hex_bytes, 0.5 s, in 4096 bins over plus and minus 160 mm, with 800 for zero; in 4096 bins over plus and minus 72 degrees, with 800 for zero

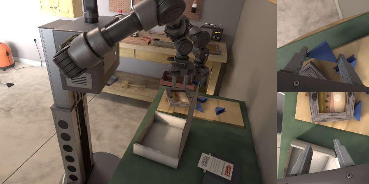R 227 476 896, 7 100 2, 98 -7 17, 46. L 395 576 1130, 10 99 8, 59 0 -81, 64. Base. Camera 1525, 2 50 86, 100 -4 0

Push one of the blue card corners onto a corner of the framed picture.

90A8EAADC7AD81ADD795C76B8907FF7EC7F88B26C2800800800
